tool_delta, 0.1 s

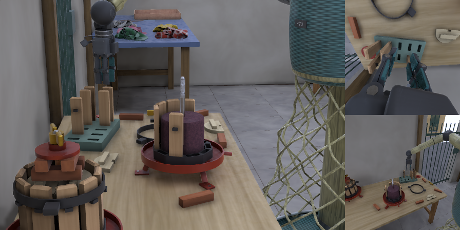R -243 406 1800, -1 100 -1, -31 -1 -95, 36. Base. Camera 1363, 0 29 96, 100 0 0

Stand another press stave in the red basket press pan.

R471452510501500484500 B500500500
